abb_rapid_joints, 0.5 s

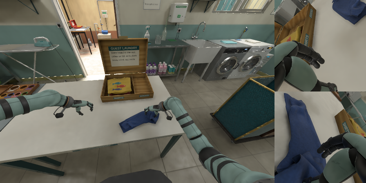R joints 23 24 -7 93 86 -91 -20, 486 -173 831, 5 12 -99, 45 88 13, 54, tips 12 6 104, 18 73 105, 3 72 105. L joints 76 72 -90 93 129 -39 -32, 515 250 913, -1 0 -100, -50 87 0, 43, tips 13 -12 105, 18 -67 106, 4 -67 105. Torso joints 276. Base. Head -9 37. Camera 127 -12 1410, 73 -12 -68, -15 -99 1
T_ROB_R: MoveAbsJ [23.2,23.7,-7.3,93.2,85.9,-90.5,-20.1], vmax, fine, tool0;
T_ROB_R: g_MoveTo 53.6;
T_ROB_R: Set_thumb [12.4,6.4,104.3];
T_ROB_R: Set_index [18.0,72.6,105.1];
T_ROB_R: Set_middle [3.4,72.5,105.2];
T_ROB_L: MoveAbsJ [76.4,72.3,-89.8,93.1,129.1,-38.8,-32.3], vmax, fine, tool0;
T_ROB_L: g_MoveTo 42.9;
T_ROB_L: Set_thumb [12.9,-11.6,104.7];
T_ROB_L: Set_index [17.7,-67.3,105.6];
T_ROB_L: Set_middle [3.8,-67.0,105.2];
Set_torso [275.9];
Set_base [0.0,0.0,0.0];
Set_head [-8.7,37.3];

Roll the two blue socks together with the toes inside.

T_ROB_R: MoveAbsJ [18.2,20.8,-1.0,90.4,93.4,-83.0,-35.8], vmax, fine, tool0;
T_ROB_R: g_MoveTo 56.3;
T_ROB_R: Set_thumb [13.3,4.1,104.3];
T_ROB_R: Set_index [18.0,73.7,105.1];
T_ROB_R: Set_middle [3.5,73.4,105.2];
T_ROB_L: MoveAbsJ [76.4,72.0,-89.7,92.7,129.3,-39.0,-32.4], vmax, fine, tool0;
T_ROB_L: g_MoveTo 43.1;
T_ROB_L: Set_thumb [12.9,-12.0,104.7];
T_ROB_L: Set_index [17.7,-67.5,105.6];
T_ROB_L: Set_middle [3.8,-66.9,105.2];
Set_base [-0.1,0.0,0.0];
